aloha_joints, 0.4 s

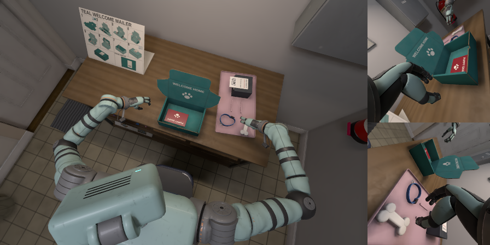R joints 37 76 -43 89 125 -50 -68, 520 -364 918, 38 -7 -92, 24 97 2, 44, tips 13 11 104, 18 67 105, 3 67 105. L joints 19 50 -14 119 82 -68 11, 459 199 951, 18 -19 -97, -68 69 -26, 35, tips 13 -15 105, 18 -63 105, 3 -64 105. Torso joints 282. Base. Camera 140 -92 1797, 31 7 -95, 26 -97 1
[0.337, 0.877, -0.245, 2.077, 1.427, -1.185, 0.192, 0.44, 0.013, -0.015, 0.105, 0.018, -0.063, 0.105, 0.003, -0.064, 0.105, 0.654, 1.330, -0.750, 1.560, 2.175, -0.872, -1.183, 0.54, 0.013, 0.011, 0.104, 0.018, 0.067, 0.105, 0.003, 0.067, 0.105, 0.282, 0.000, 0.000, 0.000]

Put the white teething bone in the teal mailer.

[0.336, 0.878, -0.245, 2.078, 1.427, -1.185, 0.193, 0.44, 0.013, -0.015, 0.105, 0.018, -0.063, 0.106, 0.004, -0.063, 0.105, 0.627, 1.185, -0.684, 1.268, 2.308, -1.059, -1.513, 0.55, 0.013, 0.011, 0.104, 0.018, 0.068, 0.105, 0.003, 0.068, 0.105, 0.282, 0.000, 0.000, 0.000]
